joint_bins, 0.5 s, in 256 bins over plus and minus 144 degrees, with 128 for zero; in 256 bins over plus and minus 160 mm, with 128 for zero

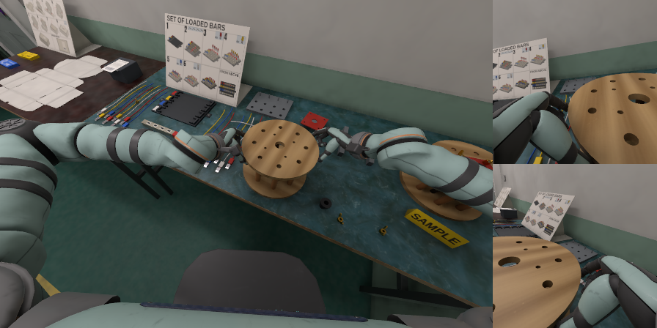R joints 33 73 -31 129 68 -51 86, 463 -175 111, 4 59 -81, 100 3 8, 52, tips 16 -6 103, 14 80 106, 5 37 63. L joints 74 56 -74 133 47 -77 143, 450 25 114, 12 -57 -81, -99 -8 -8, 57, tips 14 7 102, 13 -90 104, 5 -37 63. Torso joints 237. Base. Head 3 49. Camera 139 3 499, 55 3 -83, 5 -100 -1

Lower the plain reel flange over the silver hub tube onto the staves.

128 128 128 128 128 128 128 161 128 128 128 128 127 128 128 128 128 128 128 128 128 128 128 128 179 128 128 128 128 128 128 128 128 128 128 128 128 128 128 128
